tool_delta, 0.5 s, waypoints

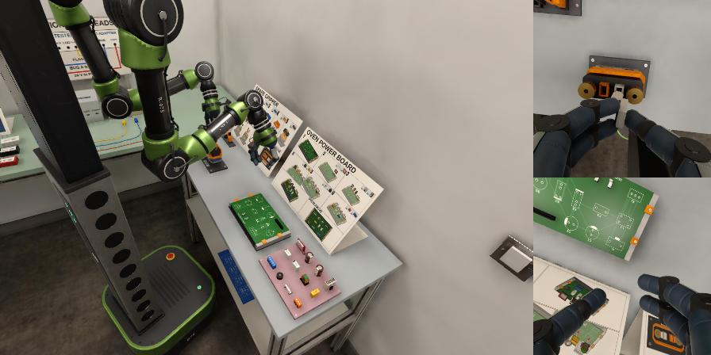R 32 654 863, 0 100 0, -85 0 52, 31, tips 0 -24 145, 12 24 146, -12 24 147. L -188 650 1074, -3 100 6, 49 7 -87, 3, tips 0 10 145, 12 -11 147, -12 -11 146. Base. Camera 847, 4 64 76, 100 -7 0

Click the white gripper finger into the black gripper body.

R500500499500500500501t500500500i500500499m500500500 L500501510500500500497t500495499i500506497m500505498 B500500500
